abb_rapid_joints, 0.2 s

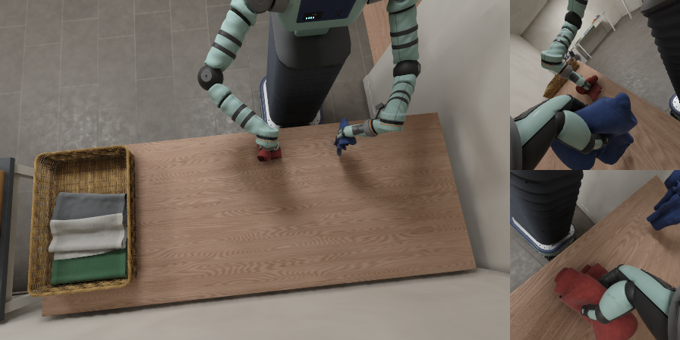R joints 53 51 -56 88 101 -95 -15, 476 -249 49, -2 -51 -86, 4 86 -51, 12, tips 12 25 105, 18 49 106, 3 49 105. L joints 46 25 -23 89 106 -107 -14, 484 69 135, 0 -4 -100, 2 100 -4, 14, tips 13 -26 104, 18 -51 105, 4 -53 105. Torso joints 285. Base. Camera 792 -304 1186, -20 1 -98, 10 99 -1
T_ROB_R: MoveAbsJ [53.0,50.5,-56.1,88.4,100.8,-94.6,-15.4], vmax, fine, tool0;
T_ROB_R: g_MoveTo 11.8;
T_ROB_R: Set_thumb [12.0,24.5,104.7];
T_ROB_R: Set_index [17.8,48.8,105.7];
T_ROB_R: Set_middle [3.4,49.1,104.8];
T_ROB_L: MoveAbsJ [45.7,24.5,-23.5,88.6,105.6,-106.9,-13.7], vmax, fine, tool0;
T_ROB_L: g_MoveTo 13.6;
T_ROB_L: Set_thumb [13.0,-25.8,104.3];
T_ROB_L: Set_index [17.8,-51.3,105.1];
T_ROB_L: Set_middle [3.8,-52.6,105.3];
Set_torso [285.3];
Set_base [0.0,0.0,0.0];

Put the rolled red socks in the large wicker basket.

T_ROB_R: MoveAbsJ [56.0,48.3,-60.4,87.3,98.6,-99.2,-9.7], vmax, fine, tool0;
T_ROB_R: g_MoveTo 0.0;
T_ROB_R: Set_thumb [14.0,37.8,100.8];
T_ROB_R: Set_index [17.2,40.8,103.0];
T_ROB_R: Set_middle [3.6,45.8,103.9];
T_ROB_L: MoveAbsJ [46.2,25.0,-23.1,89.0,107.0,-107.0,-13.3], vmax, fine, tool0;
T_ROB_L: g_MoveTo 0.4;
T_ROB_L: Set_thumb [13.6,-36.7,101.2];
T_ROB_L: Set_index [16.9,-44.1,102.8];
T_ROB_L: Set_middle [3.9,-48.6,103.5];
Set_base [0.0,0.1,0.0];
